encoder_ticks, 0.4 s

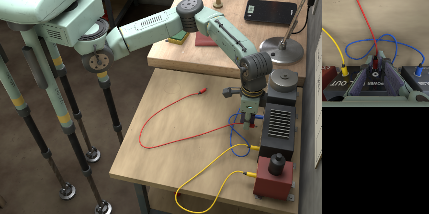R joints -45 101 86 88 -101 -94 -53, 782 0 57, 0 0 -100, -16 99 0, 11. Torso joints 618. Base. Camera 910 -767 968, -34 59 -74, 90 43 -8
1536,3199,3025,3052,898,975,1444,11,618,0,0,2048

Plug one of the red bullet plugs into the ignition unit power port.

1558,3196,3030,3006,907,968,1469,0,618,0,0,2048
